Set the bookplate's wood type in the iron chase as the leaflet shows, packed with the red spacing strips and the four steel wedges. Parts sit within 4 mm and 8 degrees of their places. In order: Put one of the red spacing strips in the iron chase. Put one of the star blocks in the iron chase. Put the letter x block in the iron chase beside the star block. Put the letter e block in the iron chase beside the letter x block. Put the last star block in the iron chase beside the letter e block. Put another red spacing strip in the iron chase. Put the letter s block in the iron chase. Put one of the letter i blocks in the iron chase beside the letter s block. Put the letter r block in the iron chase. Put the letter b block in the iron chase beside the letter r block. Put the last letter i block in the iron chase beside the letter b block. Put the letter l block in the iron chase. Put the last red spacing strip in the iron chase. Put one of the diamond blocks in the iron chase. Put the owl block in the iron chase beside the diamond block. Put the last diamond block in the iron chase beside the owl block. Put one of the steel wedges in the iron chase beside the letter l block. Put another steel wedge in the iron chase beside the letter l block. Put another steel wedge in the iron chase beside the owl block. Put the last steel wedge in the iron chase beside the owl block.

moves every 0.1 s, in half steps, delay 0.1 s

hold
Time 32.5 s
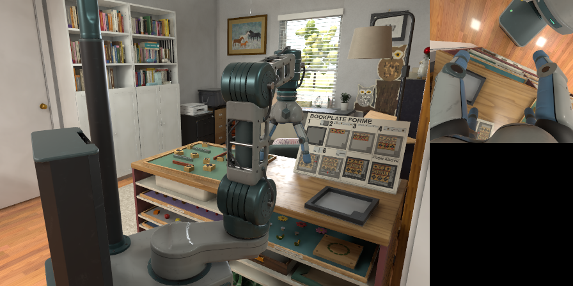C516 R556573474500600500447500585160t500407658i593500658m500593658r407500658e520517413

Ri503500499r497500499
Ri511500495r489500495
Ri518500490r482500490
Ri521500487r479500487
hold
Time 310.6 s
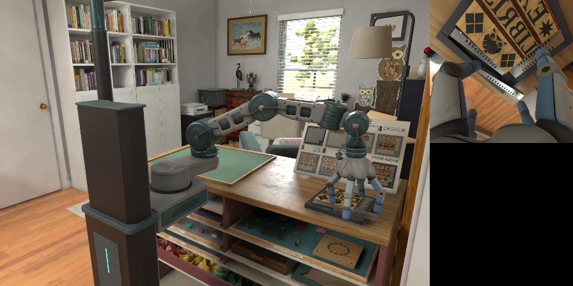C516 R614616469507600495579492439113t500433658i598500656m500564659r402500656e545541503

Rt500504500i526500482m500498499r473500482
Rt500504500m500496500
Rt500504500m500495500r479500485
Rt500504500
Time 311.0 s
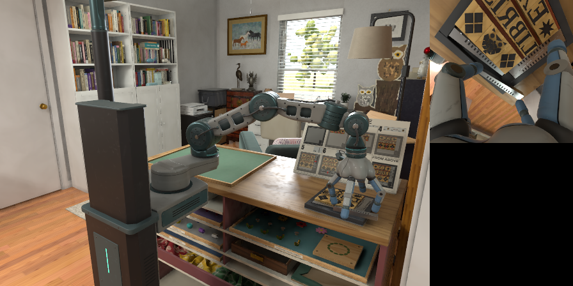C516 R614617469507600495579492439100t500439658i619500642m500558658r380500642e545541504

Rt500504500m500495500
Rt500504500m500495500
Rt500505500m500495500
Rm500495500
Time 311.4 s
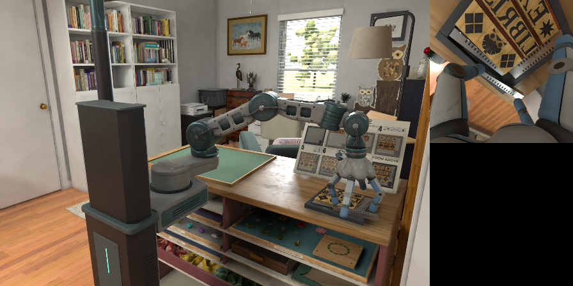C516 R614617469506600495579492439090t500443658i623500638m500552658r376500638e545541504

Rt500498500m500494500
Rm500494500
Rm500494500
Rm500494500
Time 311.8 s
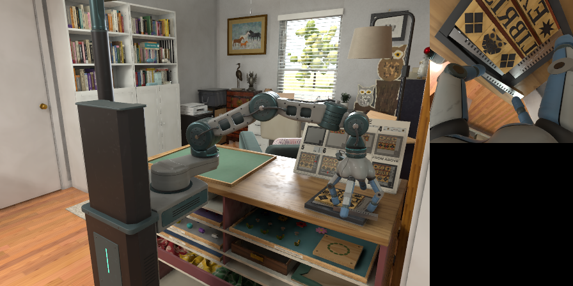C516 R614617469506600495579492439083t500443658i623500638m500546658r376500638e545541504

Rm500494500
Rm500494500
Rm500494500
Rm500494500
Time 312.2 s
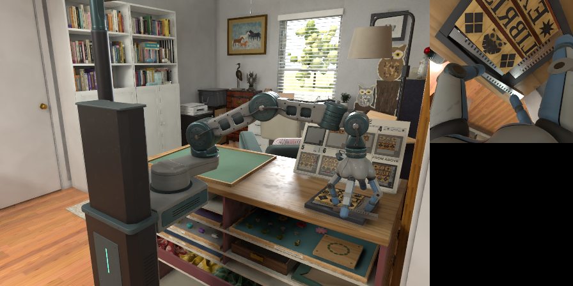C516 R614617469506600495579492439077t500443658i623500638m500539658r376500638e545541504

Rm500494500
Rm500494500
Rm500494500
Rm500494500
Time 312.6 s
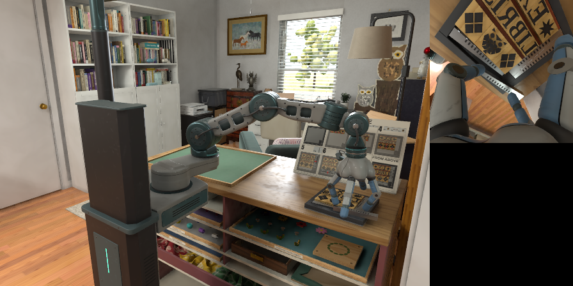C516 R614617469506600495579492439070t500443658i623500638m500532658r376500638e545541504

Rm500494500
Rm500494500
Rm500494500
Rm500494500
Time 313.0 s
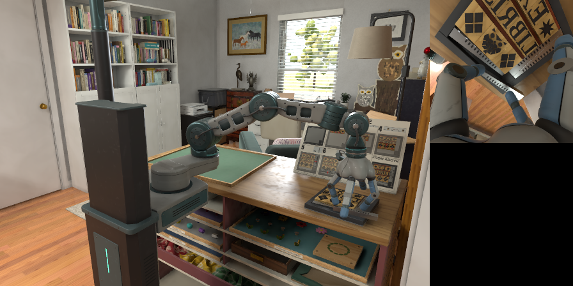C516 R614617469506600495579492439063t500443658i623500638m500525658r376500638e545541504

Rm500494500
Rm500494500
Rm500494500
Rm500494500
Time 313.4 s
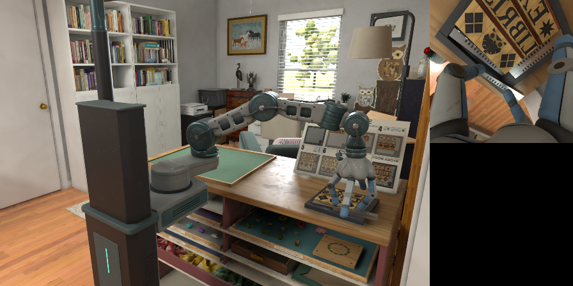C516 R614617469506600495579492439056t500443658i623500638m500518658r376500638e545541504

Rm500494499
Rm500494499
Rm500494500
Rm500495500
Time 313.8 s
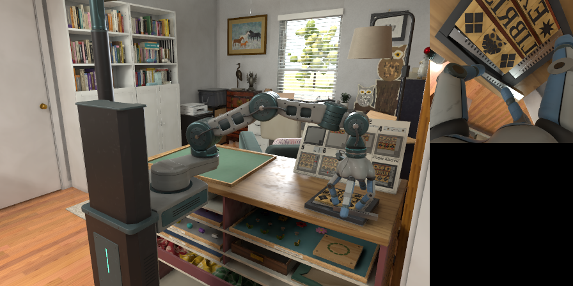C516 R614617469506600495579492439049t500443658i623500638m500511657r376500638e545541504

Rt500501499m500499499
Rt500506499i498500502m500495497r501500501
Rt500509499i495500505m500492495r505500505
Ri493500506r507500506
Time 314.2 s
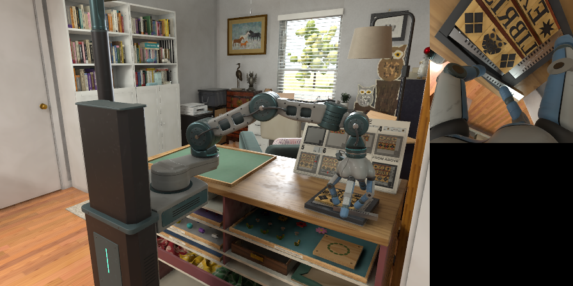C516 R614617469506600495579492439040t500446657i623500639m500506656r377500639e545541504

Rt500504500i502500498m500501502r498500498
Rt500504501m500504504
Rt500504501
Rt500504500
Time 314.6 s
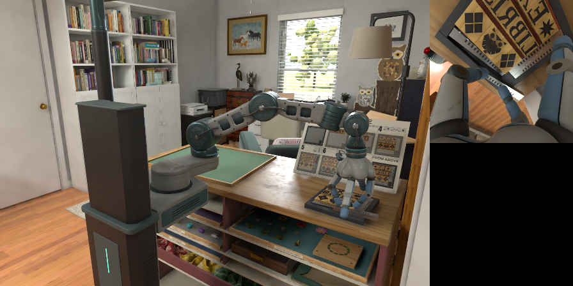C516 R614617469507600495579492439032t500453657i623500639m500505657r377500639e545541504

Rt500505500
Rt500505500
Rt500505500
Rt500505500
